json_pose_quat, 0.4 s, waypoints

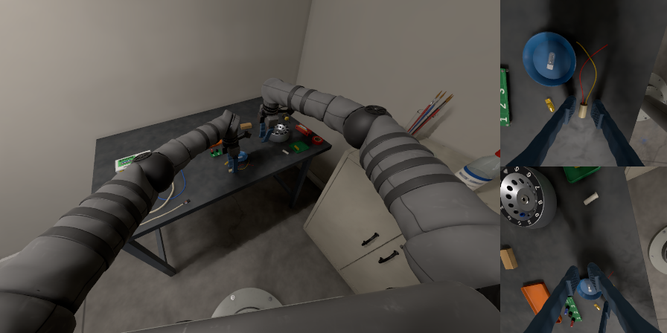R 744 -157 129, 20 6 -98, -95 -21 -21, 15. L 662 4 24, 0 1 -100, -94 -35 0, 27. Camera 99 -10 626, 68 -8 -73, -12 -99 0
{"right": {"position": [0.744, -0.157, 0.129], "rotation": [0.087, -0.775, 0.623, -0.061], "gripper": 0.015}, "left": {"position": [0.662, 0.004, 0.024], "rotation": [0.002, -0.822, 0.570, 0.002], "gripper": 0.027}}

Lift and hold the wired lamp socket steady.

{"left": {"position": [0.662, 0.004, 0.014], "rotation": [0.001, -0.824, 0.567, 0.001]}}
